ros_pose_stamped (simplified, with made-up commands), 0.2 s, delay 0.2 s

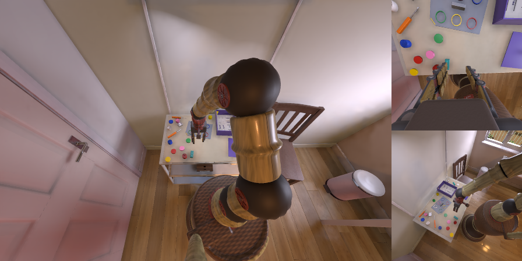R 450 -28 182, 0 -1 -100, -36 -93 1, 51. Base. Camera 42 163 951, 52 -22 -82, -38 -92 0
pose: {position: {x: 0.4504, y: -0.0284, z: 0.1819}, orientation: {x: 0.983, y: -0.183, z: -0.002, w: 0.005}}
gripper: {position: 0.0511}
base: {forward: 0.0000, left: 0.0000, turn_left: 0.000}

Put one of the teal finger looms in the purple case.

pose: {position: {x: 0.4420, y: 0.0281, z: 0.1132}, orientation: {x: 0.971, y: -0.238, z: 0.002, w: 0.003}}
gripper: {position: 0.0321}
base: {forward: 0.0002, left: 0.0000, turn_left: 0.000}
